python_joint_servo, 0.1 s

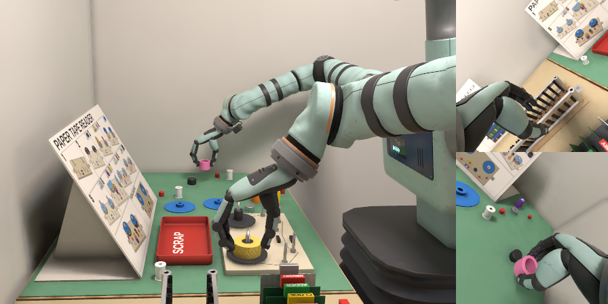R joints 19 100 -31 97 91 -36 32, 481 -527 65, 0 -1 -100, 100 -8 0, 27, tips 13 19 104, 18 59 105, 4 58 105. L joints 108 93 -98 137 81 -72 99, 449 250 174, 0 0 -100, -100 0 0, 35, tips 12 -15 105, 18 -63 105, 4 -63 105. Torso joints 204. Base. Camera 530 802 438, -9 -97 -25, -100 8 3
right.servo_j([0.331, 1.743, -0.546, 1.692, 1.595, -0.620, 0.560])
right.gripper.move(0.027)
right.move_thumb(0.013, 0.019, 0.104)
right.move_index(0.018, 0.059, 0.105)
right.move_middle(0.004, 0.058, 0.105)
left.servo_j([1.885, 1.621, -1.708, 2.398, 1.413, -1.248, 1.719])
left.gripper.move(0.035)
left.move_thumb(0.012, -0.015, 0.105)
left.move_index(0.018, -0.063, 0.105)
left.move_middle(0.004, -0.063, 0.105)
torso.move(0.204)
base.move(0.000, 0.000, 0.000)

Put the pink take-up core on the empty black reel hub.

right.servo_j([0.313, 1.783, -0.526, 1.790, 1.670, -0.588, 0.420])
right.gripper.move(0.013)
right.move_thumb(0.014, 0.029, 0.102)
right.move_index(0.017, 0.052, 0.103)
right.move_middle(0.004, 0.053, 0.104)
left.move_index(0.018, -0.063, 0.106)
left.move_middle(0.004, -0.064, 0.105)
